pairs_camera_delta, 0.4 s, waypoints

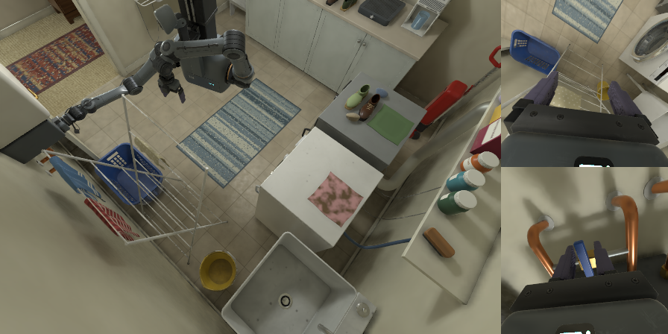R -1171 -180 1385, -67 67 -33, 75 57 -34, 36. L -403 -371 1290, -3 41 91, 93 35 -12, 94. Base. Camera 2282, 3 -41 -91

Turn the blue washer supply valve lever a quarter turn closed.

R: position x=+65 y=-47 z=+16 rotation rx=+4.6 ry=-7.2 rz=-2.6 grip=+3 | L: position x=+0 y=+0 z=+0 | base forward=+0 left=+0 turn_left=+0.0
